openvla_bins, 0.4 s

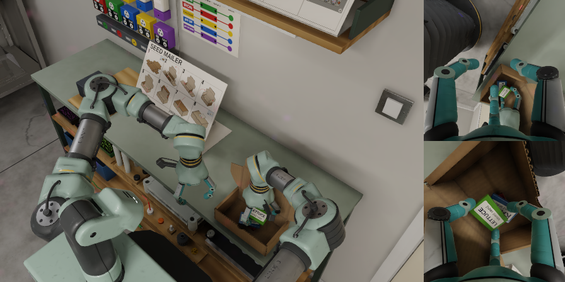R 141 237 1233, 0 70 72, -98 -15 15, 68, tips 0 -46 147, 29 17 145, -40 25 147. L -57 156 1150, 0 69 72, -31 -69 66, 64, tips 0 41 146, 34 -19 146, -35 -20 146. Base. Camera 1106, 0 -69 -72

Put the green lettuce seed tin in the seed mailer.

128 131 131 128 128 128 102 128 122 129 128 128 128 122 136 129 127 128 128 128 128 128 115 128 128 128 128 128 128 128 128 128 128 128 128
